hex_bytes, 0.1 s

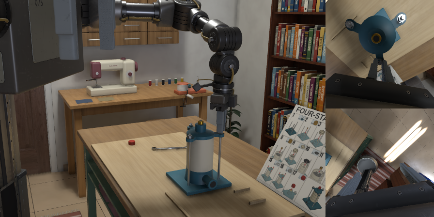R -94 43 477, 0 100 0, -22 0 -98, 110. L 192 368 1131, 0 100 0, 43 0 90, 13. Base. Camera 579, 0 26 97, 100 0 0

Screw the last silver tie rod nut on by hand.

8008008008008008000007FC7FC8028027FF9D5E77800800800
